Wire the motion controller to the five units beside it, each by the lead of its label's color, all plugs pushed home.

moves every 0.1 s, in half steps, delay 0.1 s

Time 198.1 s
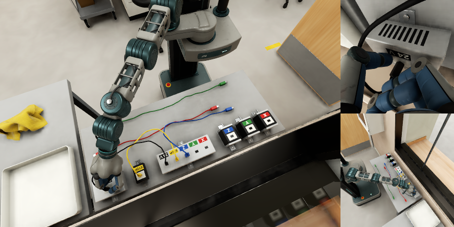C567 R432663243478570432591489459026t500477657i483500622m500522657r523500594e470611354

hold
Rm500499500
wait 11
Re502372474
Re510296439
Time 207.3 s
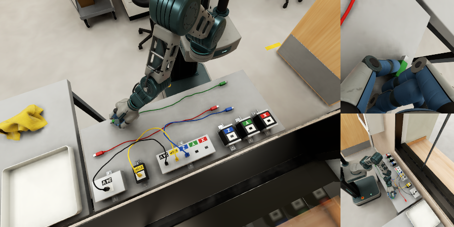C567 R430672313433572483476500597007t500493657i483500622m500520659r523500593e500563344

R500468500
R500474500
R500482500
hold
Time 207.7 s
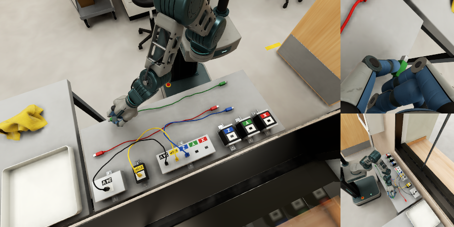C567 R430665313433572483476500597007t500493657i483500622m500520659r523500593e503558348

hold
hold
hold
R504488498504494502500
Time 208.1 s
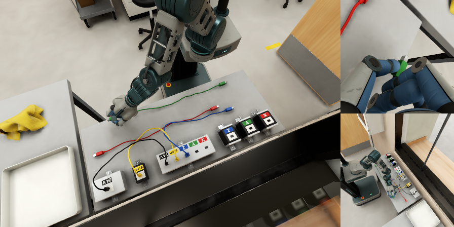C567 R430664313433572483476500597007t500493657i483500622m500520659r523500593e504558348

R512476495512486503500
R523456492521474506500
R531436489529462509500
R541416486539452510500
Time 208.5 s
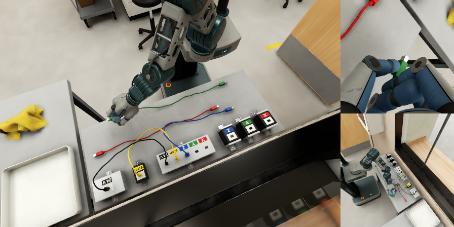C567 R434656311433572481459486590007t500493657i483500622m500520659r523500593e509553353

R546404482545444512500
R552402479548440516500
R554406481550440517500
R556424479550440517500
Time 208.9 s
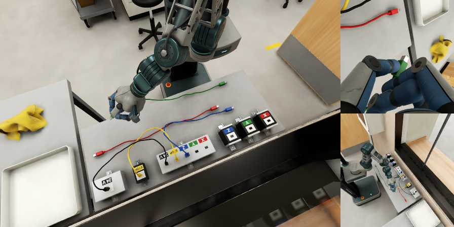C567 R445636307434571477431454556007t500493657i483500622m500520659r523500593e522545365

R558442477550438517500
R562466476550438517500
R566482476548438520500
R566492476548440522500
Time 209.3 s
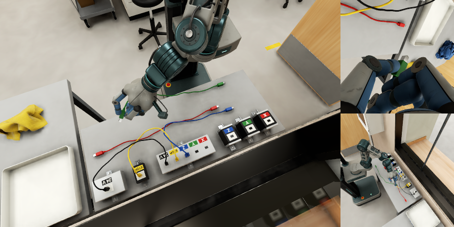C567 R456627303435572474425435509007t500493657i483500622m500520659r523500593e528544371

R566496476548440522500
R568498474548440522500
R568498474546440522500
R572498473546440524500e514498499
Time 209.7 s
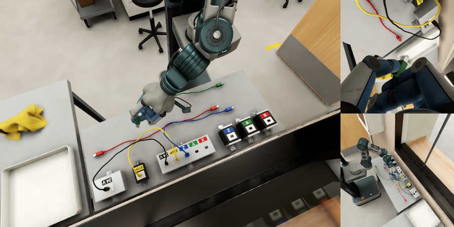C567 R472626297436571469448431449007t500493657i483500622m500520659r523500593e534543372

R576498473547438526500
R576498473547440526500
R580498472547440526500
R582498472545442526500
